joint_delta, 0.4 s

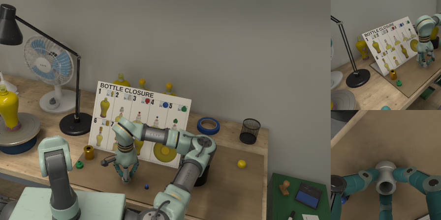R joints 89 28 -81 116 -129 121 -140, 417 -85 43, 0 0 -100, 99 12 0, 22, tips 0 -19 147, 17 9 147, -16 9 148. L joints 24 58 58 127 -90 106 -100, 294 352 354, 65 -75 -8, -70 -64 32, 142, tips 0 82 147, 71 -41 147, -71 -41 147. Torso joints 319. Base. Camera -450 -228 1016, 81 1 -59, 5 -100 6

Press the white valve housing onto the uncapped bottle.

R513500505498511507496483t500510496i486493492m514492492 B500500500
